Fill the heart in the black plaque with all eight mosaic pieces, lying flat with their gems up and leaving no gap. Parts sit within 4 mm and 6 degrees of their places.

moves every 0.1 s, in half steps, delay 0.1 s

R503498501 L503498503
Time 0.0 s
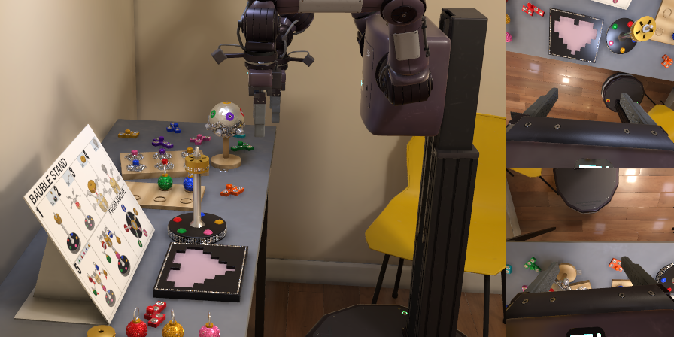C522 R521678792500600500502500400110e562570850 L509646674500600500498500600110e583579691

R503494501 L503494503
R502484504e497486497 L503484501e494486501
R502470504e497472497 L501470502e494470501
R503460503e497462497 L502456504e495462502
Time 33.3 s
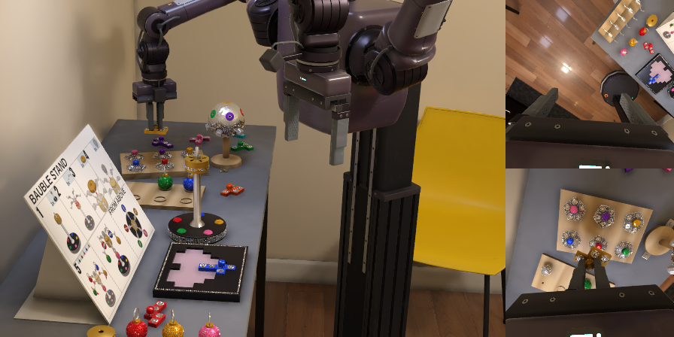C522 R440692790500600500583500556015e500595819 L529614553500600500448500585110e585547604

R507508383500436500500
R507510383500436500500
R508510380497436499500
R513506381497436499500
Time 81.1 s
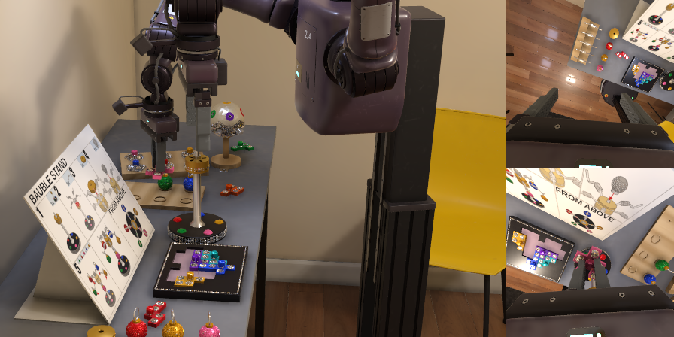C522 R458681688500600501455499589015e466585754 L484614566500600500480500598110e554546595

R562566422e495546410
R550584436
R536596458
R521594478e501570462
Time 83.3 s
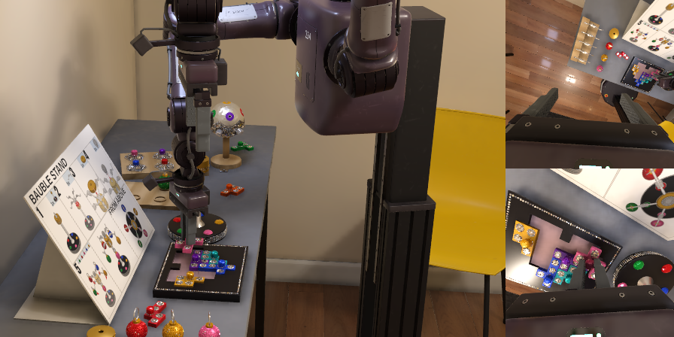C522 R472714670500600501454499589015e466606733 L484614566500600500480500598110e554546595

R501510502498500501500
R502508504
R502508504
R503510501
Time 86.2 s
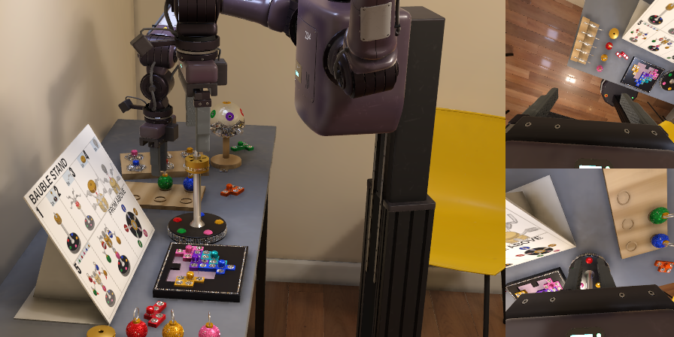C522 R448691722500600500539500592026e473596789 L484614566500600500480500598110e554547595

R449506617500548500500
R451508616500548500500
R453512617502548499500
R454510619502548499500
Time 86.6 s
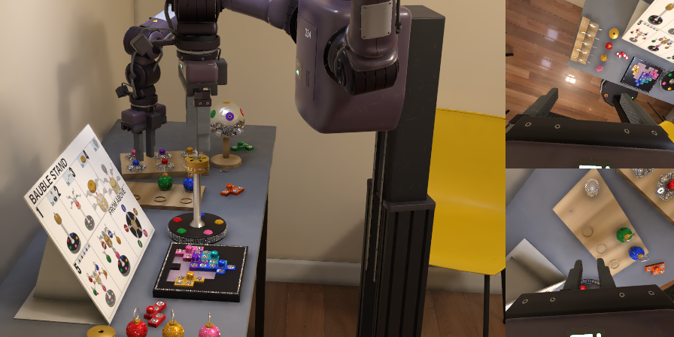C522 R435693751500600500574500568026e482597802 L484614566500600500480500598110e555546594

R457508620500546500500
R464508621501546502500e523504523
R469508623501548502500
R475506622501548502500
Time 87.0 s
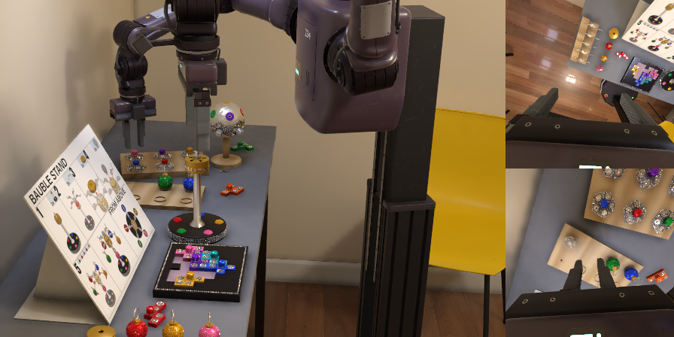C522 R427695775500600500591500541026e489599809 L484614566500600500480500598110e554546594

R485504625500548500500
R500502624500548500500
R516502624503548501500
R534498621503548501500
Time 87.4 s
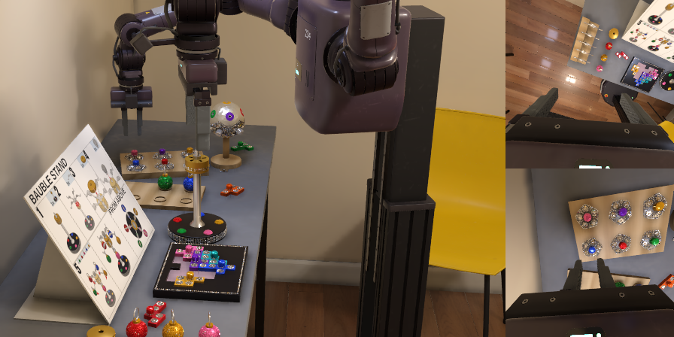C522 R425696803500600500600500504026e495602814 L484614566500600500480500598110e554546594

R552492613500548500500
R574490598500548500500
R592488584501548502500
R606484567501548502500
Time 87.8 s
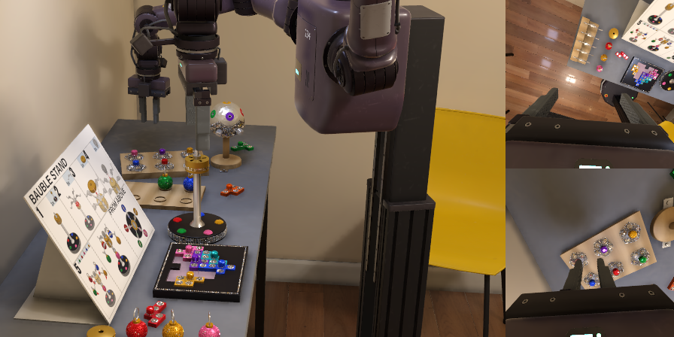C522 R438695827500600500594500467026e511604823 L484614566500600500480500598110e554546594

R615482552500548500500e609522528
R619488541499546498500e611526519
R621496536499546498500e605516510
R622504538500548500500e604490502 Le495500498
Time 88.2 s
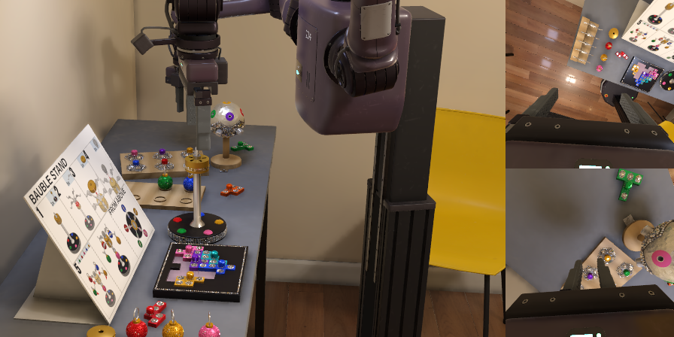C522 R467693840500600500573500431026e537608828 L484614566500600500480500598110e554546595

R620516539500546500500e592466494 Le493502499
R613536538502532499500e568454492 Le496502500
R598556533500518500500e551464491
R571578523
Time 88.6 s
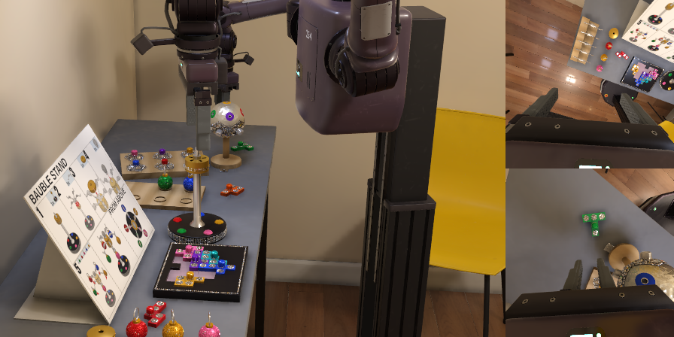C522 R491701848500600500553500415026e554600826 L484614566500600500480500598110e554547594

R544588516
R523570507
R510542502
R504518498
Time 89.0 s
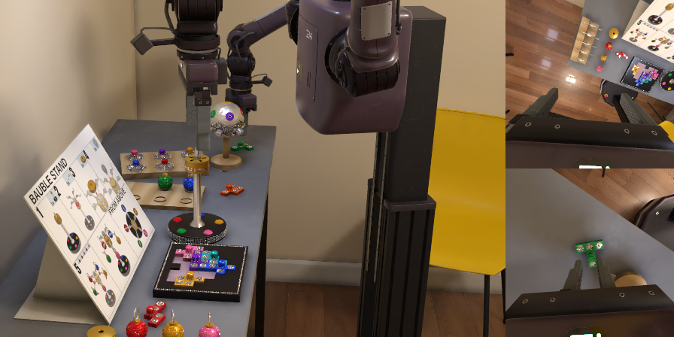C522 R497716851500600499552500415026e552602827 L484614566500600500480500598110e554547594

hold
hold
hold
hold
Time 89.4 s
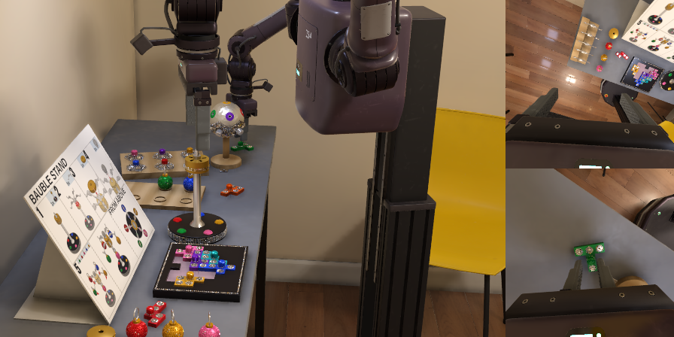C522 R497717851500600500552500415026e552602827 L484614566500600500480500598110e554547594

hold
R501498497
R502498495
hold
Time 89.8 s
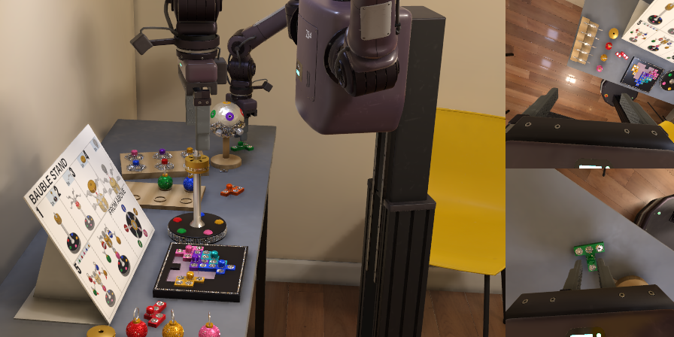C522 R497717850500600500552500415026e552602827 L484614566500600500480500598110e554547594

hold
hold
R502510499
R502520499
R501520497
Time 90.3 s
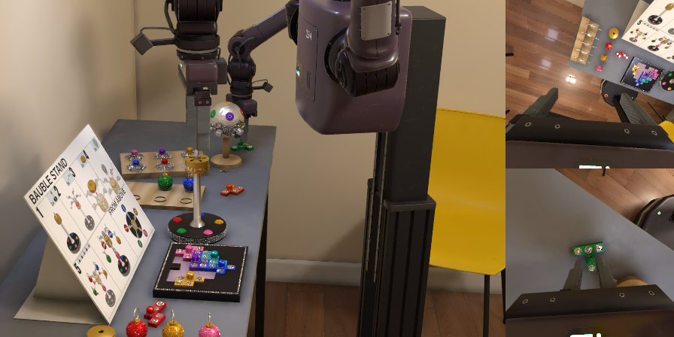C522 R497719850500600500552500415026e550602827 L484614566500600500480500598110e554547594

R502516499
hold
R502500499
hold
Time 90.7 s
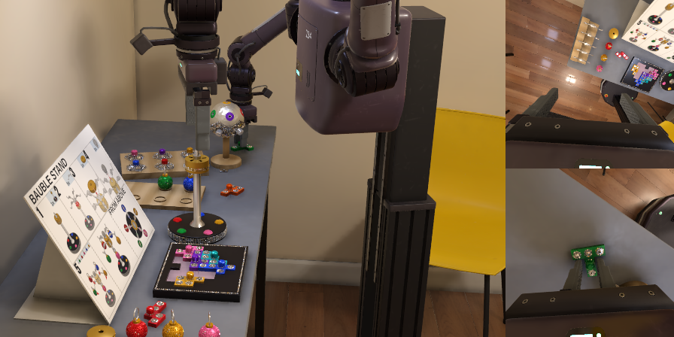C522 R497722850500600500552500415026e549603827 L484614566500600500480500598110e554547594

hold
hold
R502498499502500499474
hold
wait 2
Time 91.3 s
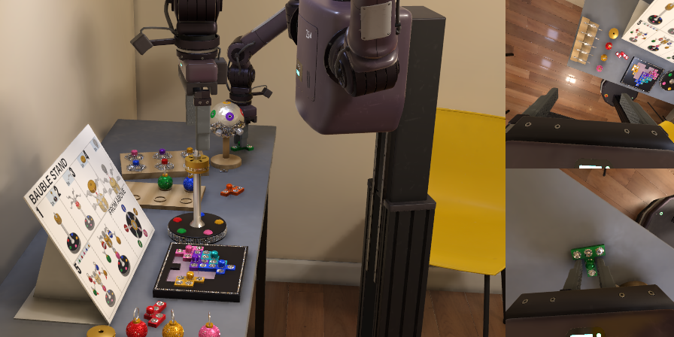C522 R497722850500600500552500415015e549603827 L484614566500600500480500598110e554547594

hold
hold
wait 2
R502474499e516500497
R502450499500494500500e531496495
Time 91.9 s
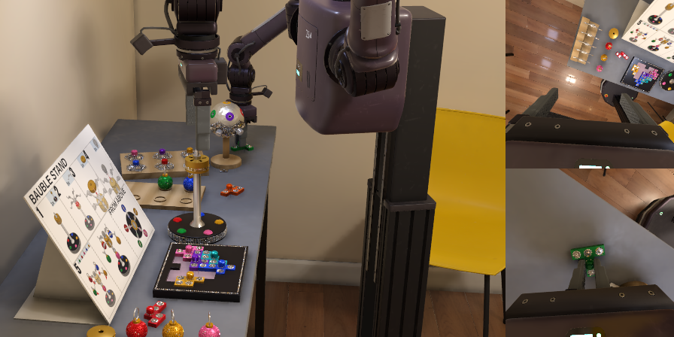C522 R497720850500600500552500415015e550603827 L484614566500600500480500598110e554547594

R496440502500468500500
R483438505500438500500
R465444515499424498500
R445452524499420498500
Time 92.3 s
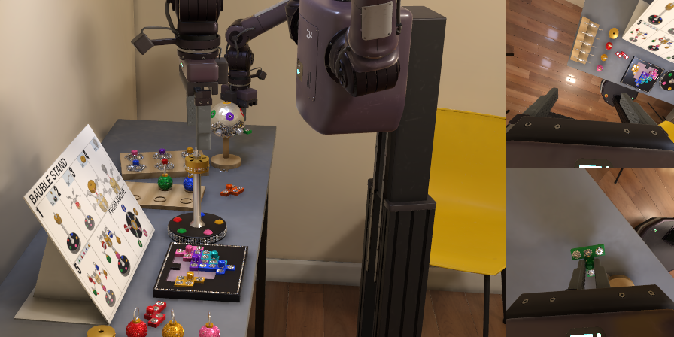C522 R493706852500600500582500442015e551598827 L484614566500600500480500598110e554547594

R428460534500424500500
R417466539500428500500
R409470542500432500500
R407476546503440501500
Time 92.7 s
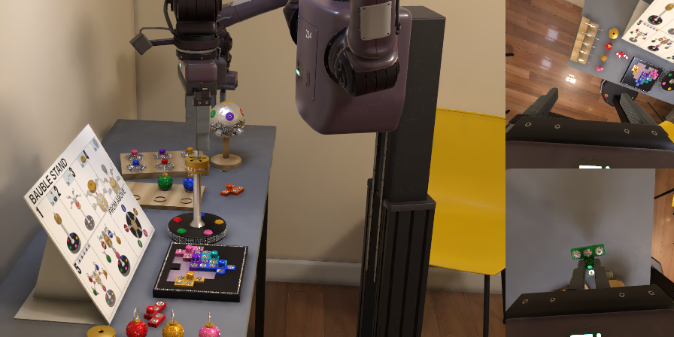C522 R474699861500600499600500495015e534600828 L484614566500600500480500598110e554547594

R415482540503450501500
R428486534502460499500
R444490527500470500500
R462492517500478500500e421520465
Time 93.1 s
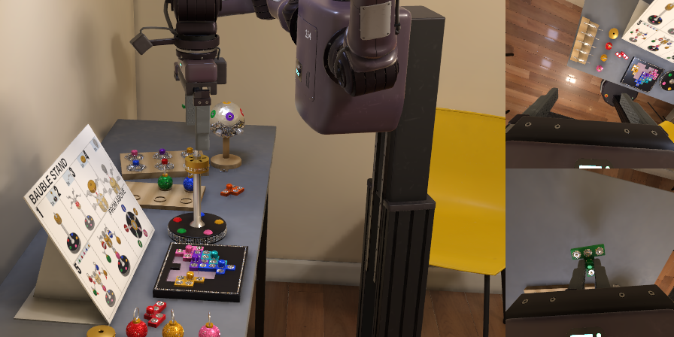C522 R456696869500600499596500529015e512608823 L484614566500600500480500598110e554547594

R479492512503488501500
hold
hold
hold
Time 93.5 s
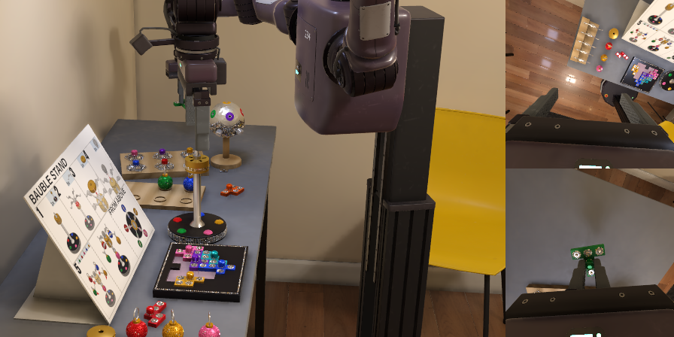C522 R454695870500600500595500532015e506609820 L484614566500600500480500598110e554547594

hold
hold
hold
hold
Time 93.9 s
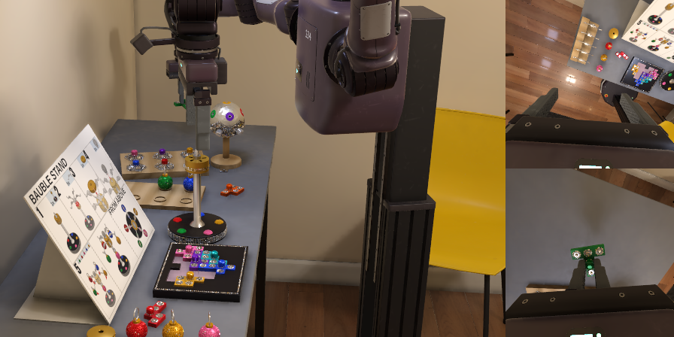C522 R454696870500600500595500532015e506609820 L484614566500600500480500598110e554547594

R505496496
hold
R504498498
hold
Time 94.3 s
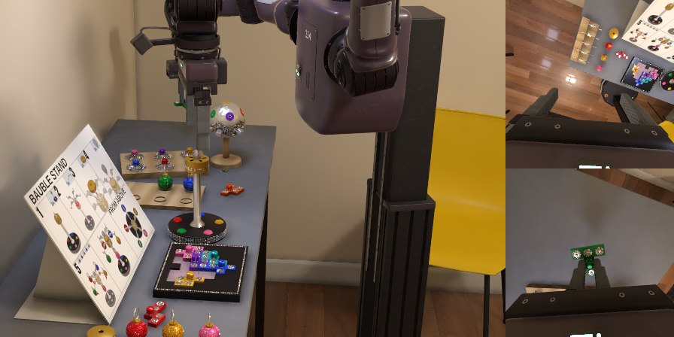C522 R454695870500600500595500532015e506609821 L484614566500600500480500598110e554547594

B500501500
B499507502
B496518507
B493530511
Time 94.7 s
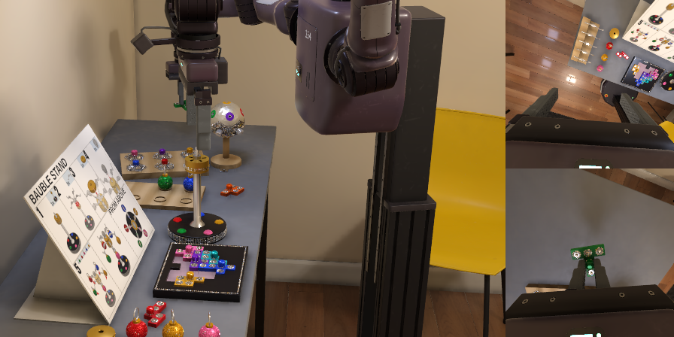C522 R453697865500600499594500533015e507609817 L487613562501600499479501598110e556547591

B492540515
B490549518
B488556520
B487560522
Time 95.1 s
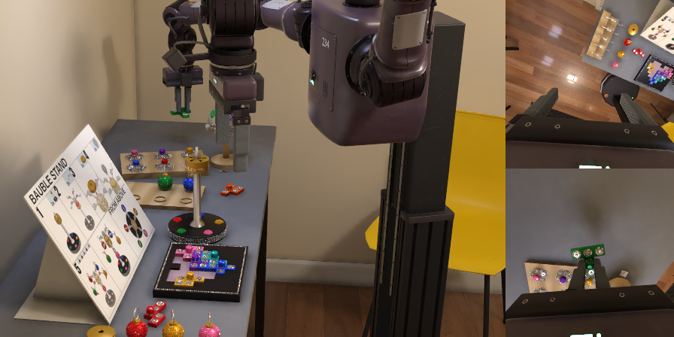C522 R454695840500600500593500538015e510608794 L503614538500600500474500596110e571547570

B487560523
B487559522
B487557521
B489552519
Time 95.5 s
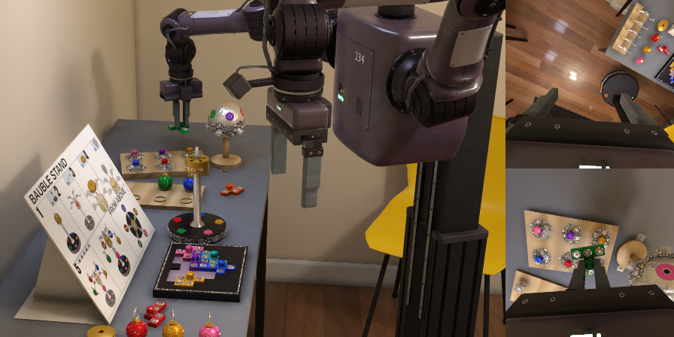C522 R457695807500600500590500544015e515609765 L526614509500600500467500594110e592547547

B491545516
B493535513
B495524509
B497513505
